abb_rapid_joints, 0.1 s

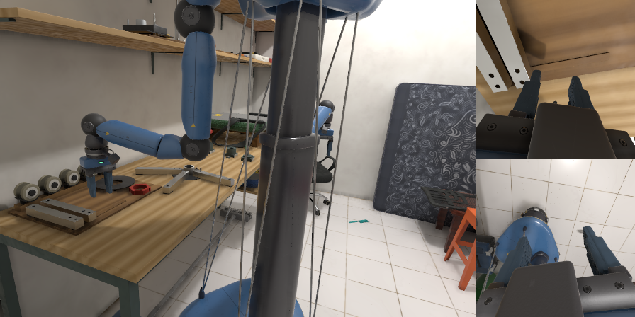R joints 69 -2 115 0 -113 -34, 199 -523 127, 0 0 -100, -57 -82 0, 76. L joints 56 -6 112 0 -106 -42, 256 473 86, 0 0 -100, 24 -97 0, 42. Torso joints 720. Base. Camera -716 576 483, 80 -53 -29, -54 -84 5
T_ROB_R: MoveAbsJ [68.8,-2.2,115.2,0.0,-113.2,-34.4], vmax, fine, tool0;
T_ROB_R: g_MoveTo 76.1;
T_ROB_L: MoveAbsJ [55.6,-6.4,111.9,0.0,-105.6,-41.5], vmax, fine, tool0;
T_ROB_L: g_MoveTo 41.8;
Set_torso [720.4];
Set_base [0.0,0.0,0.0];

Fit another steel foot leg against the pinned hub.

T_ROB_L: MoveAbsJ [61.5,-2.1,107.0,-0.4,-104.7,-32.0], vmax, fine, tool0;
Set_base [0.0,0.1,0.0];
